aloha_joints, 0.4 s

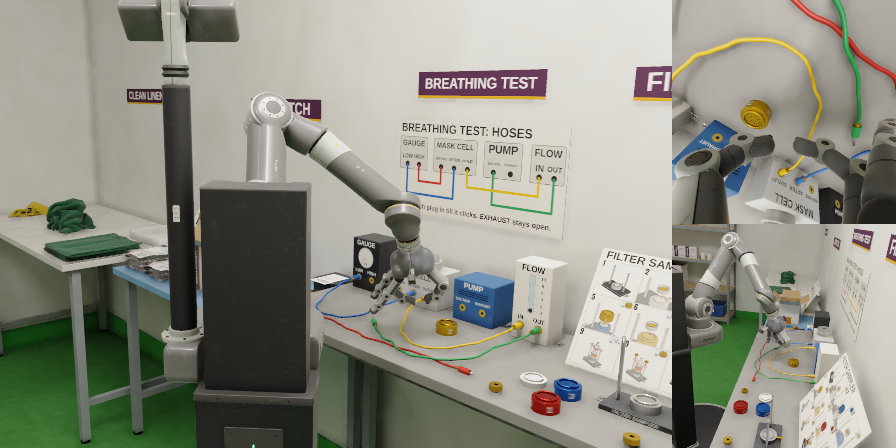R joints -20 35 -84 134 -93 -52 -2, 374 -347 90, 31 -21 -93, 16 97 -17, 21, tips 0 -23 158, 30 121 160, 0 21 160, -30 125 157. Torso joints 713. Base. Camera -1254 -210 616, 98 5 -19, 6 -100 1
[-0.357, 0.609, -1.465, 2.331, -1.620, -0.903, -0.028, 0.14, 0.000, -0.023, 0.158, 0.030, 0.121, 0.160, 0.000, 0.021, 0.160, -0.030, 0.125, 0.157, 0.713, 0.000, 0.000, 0.000]

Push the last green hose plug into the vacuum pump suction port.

[-0.515, 0.679, -1.445, 2.275, -1.815, -1.055, 0.245, 0.14, 0.000, -0.023, 0.158, 0.030, 0.126, 0.156, 0.000, 0.021, 0.160, -0.030, 0.125, 0.157, 0.713, 0.000, 0.000, 0.000]
